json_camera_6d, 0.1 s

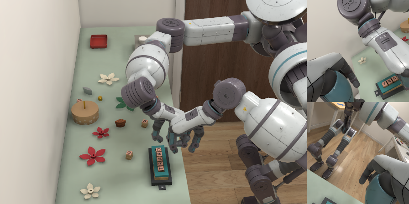R 65 130 1498, 0 80 60, 100 -4 6, 38, tips 20 18 145, 22 98 145, 9 54 92. L 95 146 1343, -2 80 60, 99 -6 11, 17, tips 21 -32 153, 23 -84 155, 8 -54 93. Base. Camera 1920, 1 -80 -60
{"right": {"position": [0.065, 0.130, 1.498], "rotation": [-0.074, -0.598, 0.798, 0.997, -0.042, 0.061], "gripper": 0.038, "thumb": [0.020, 0.018, 0.145], "index": [0.022, 0.098, 0.145], "middle": [0.009, 0.054, 0.092]}, "left": {"position": [0.095, 0.146, 1.343], "rotation": [-0.126, -0.598, 0.791, 0.992, -0.062, 0.111], "gripper": 0.017, "thumb": [0.021, -0.032, 0.153], "index": [0.023, -0.084, 0.155], "middle": [0.008, -0.054, 0.093]}, "base": [0.000, 0.000, 0.000]}

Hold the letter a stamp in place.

{"right": {"position": [0.075, 0.124, 1.500], "rotation": [-0.073, -0.599, 0.797, 0.997, -0.048, 0.055], "gripper": 0.038, "thumb": [0.020, 0.018, 0.144], "index": [0.022, 0.098, 0.146], "middle": [0.009, 0.054, 0.093]}, "left": {"position": [0.095, 0.147, 1.343], "rotation": [-0.127, -0.598, 0.792, 0.992, -0.063, 0.111], "gripper": 0.017, "thumb": [0.021, -0.032, 0.153], "index": [0.023, -0.084, 0.155], "middle": [0.008, -0.054, 0.093]}, "base": [0.000, 0.000, 0.000]}
